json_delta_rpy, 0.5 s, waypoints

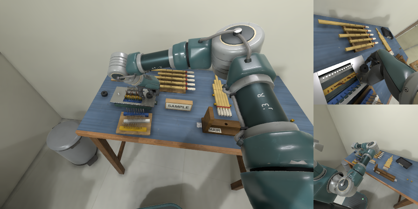R 568 -40 55, 1 1 -100, 34 -94 0, 28, tips 15 17 124, 15 77 125, 6 44 74, -10 40 66, -21 39 60. Base. Head -8 50. Camera 130 -13 513, 63 -9 -77, -14 -99 0

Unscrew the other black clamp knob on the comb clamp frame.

{"arm": {"position": {"x": 2.0, "y": -1.5, "z": -1.2}, "grip": 0.19, "thumb": {"thumb_x": 0.1, "thumb_y": 6.8, "thumb_z": 0.0}, "index": {"index_x": 0.1, "index_y": -7.0, "index_z": 0.0}, "middle": {"middle_x": -0.1, "middle_y": 0.0, "middle_z": 0.1}, "ring": {"ring_x": 0.0, "ring_y": 0.0, "ring_z": 0.1}, "little": {"little_x": 0.2, "little_y": -0.4, "little_z": -0.3}}, "base": {"forward": 0.1, "left": -0.2, "turn_left": 0.0}}
